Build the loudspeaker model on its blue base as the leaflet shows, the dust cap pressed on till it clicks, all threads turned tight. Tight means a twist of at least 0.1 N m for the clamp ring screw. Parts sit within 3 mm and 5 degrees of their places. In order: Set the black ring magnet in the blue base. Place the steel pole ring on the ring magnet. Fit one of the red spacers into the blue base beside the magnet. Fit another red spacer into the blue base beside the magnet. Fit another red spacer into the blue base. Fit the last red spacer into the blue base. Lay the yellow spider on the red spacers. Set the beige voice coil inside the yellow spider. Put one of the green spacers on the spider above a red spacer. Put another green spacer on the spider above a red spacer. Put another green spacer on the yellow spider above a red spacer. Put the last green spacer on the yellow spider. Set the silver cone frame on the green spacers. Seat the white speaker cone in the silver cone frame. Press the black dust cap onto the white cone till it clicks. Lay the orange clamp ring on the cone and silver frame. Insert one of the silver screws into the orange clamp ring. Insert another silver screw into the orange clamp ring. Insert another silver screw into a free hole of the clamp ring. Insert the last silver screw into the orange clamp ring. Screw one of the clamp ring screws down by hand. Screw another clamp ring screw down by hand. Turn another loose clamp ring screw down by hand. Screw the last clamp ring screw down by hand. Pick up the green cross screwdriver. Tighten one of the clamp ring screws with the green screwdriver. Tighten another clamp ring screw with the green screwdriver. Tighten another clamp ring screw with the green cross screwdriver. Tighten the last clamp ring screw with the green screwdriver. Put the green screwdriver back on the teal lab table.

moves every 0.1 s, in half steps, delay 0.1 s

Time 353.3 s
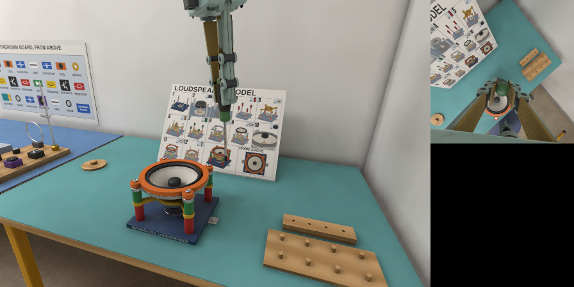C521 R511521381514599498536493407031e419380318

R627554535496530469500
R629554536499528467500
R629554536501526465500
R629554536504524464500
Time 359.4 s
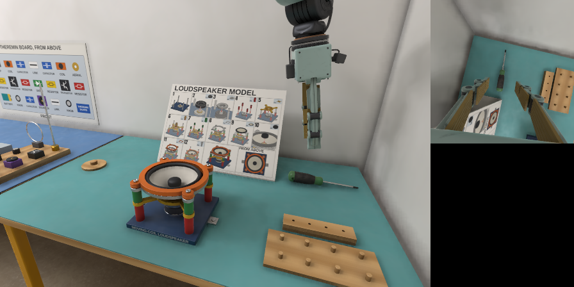C521 R574554407517599496478500402080e469428348

hold
hold
hold
hold
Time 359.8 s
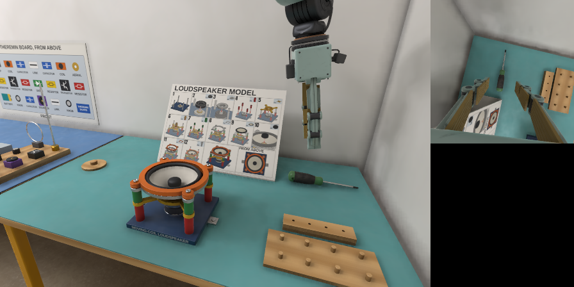C521 R574554407517599496478500402080e469428348

done
